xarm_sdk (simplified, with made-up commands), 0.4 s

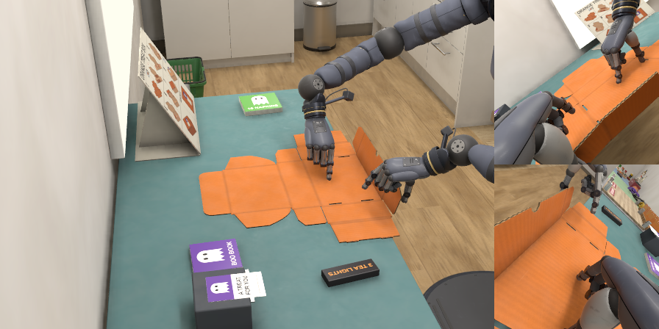R 564 -73 15, 1 1 -100, -7 100 1, 60, tips 14 -6 124, 16 94 127, 6 44 74, -10 40 66, -22 39 60. L 450 131 52, 30 -20 -93, -92 20 -34, 61, tips 15 5 125, 15 -98 125, 6 -43 74, -10 -40 66, -22 -39 60. Base. Camera 874 1506 952, -5 -87 -50, -100 8 -4
right.set_servo_cartesian([564.2, -72.6, 15.4, 179.5, 0.5, -176.2])
right.set_gripper_position(529)
right.move_thumb(13.7, -6.1, 124.2)
right.move_index(15.6, 93.8, 127.1)
right.move_middle(6.4, 43.6, 74.1)
right.move_ring(-9.8, 39.7, 66.2)
right.move_little(-21.6, 39.3, 59.8)
left.set_servo_cartesian([450.3, 131.2, 52.0, -160.0, -7.5, -104.7])
left.set_gripper_position(540)
left.move_thumb(15.2, 5.1, 124.6)
left.move_index(14.7, -98.3, 125.2)
left.move_middle(6.4, -43.4, 74.5)
left.move_ring(-9.8, -40.3, 66.3)
left.move_little(-21.6, -39.4, 59.6)
base.move(0.0, 0.0, 0.0)

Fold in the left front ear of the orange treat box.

right.set_servo_cartesian([563.2, -72.5, -4.7, 180.5, -0.1, -176.3])
right.set_gripper_position(606)
right.move_thumb(13.7, -7.1, 124.2)
right.move_index(15.2, 110.9, 121.9)
right.move_middle(6.4, 43.5, 74.8)
right.move_ring(-9.7, 39.6, 66.3)
right.move_little(-21.5, 39.3, 59.7)
left.set_servo_cartesian([452.2, 132.1, 50.2, -160.1, -7.5, -104.7])
left.set_gripper_position(538)
left.move_thumb(15.2, 5.2, 124.6)
left.move_index(14.6, -98.0, 125.1)
left.move_middle(6.4, -43.4, 73.8)
left.move_ring(-9.8, -39.8, 65.6)
left.move_little(-21.5, -39.5, 59.5)
